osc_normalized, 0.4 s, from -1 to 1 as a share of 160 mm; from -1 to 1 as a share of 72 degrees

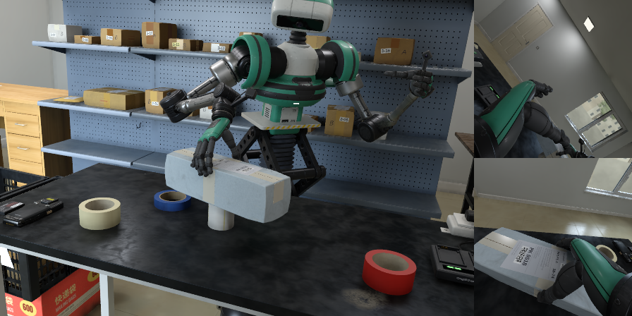R 459 -473 919, 39 17 -90, 40 -92 0, 96, tips 15 -8 123, 21 111 120, 4 110 123, -12 112 118, -28 117 93. L 505 70 1174, -9 -99 13, -99 8 -8, 96, tips 15 12 123, 21 -106 124, 4 -106 125, -13 -107 122, -28 -104 102. Camera 1390 -910 1244, -86 43 -28, 44 90 5

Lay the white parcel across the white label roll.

[0.002, 0.006, -0.010, 0.005, 0.001, 0.000, -1.00, 0.012, -0.177, -0.013, 0.002, 0.123, -0.043, -0.005, 0.080, -0.018, 0.003, 0.036, -0.019, -0.001, 0.024, -0.024, 0.000, 0.001, 0.000, 0.000, 0.000, 0.000, -1.00, 0.000, 0.000, 0.000, 0.000, 0.000, 0.000, 0.000, 0.000, 0.000, 0.000, 0.000, 0.000, 0.000, 0.000, 0.000]
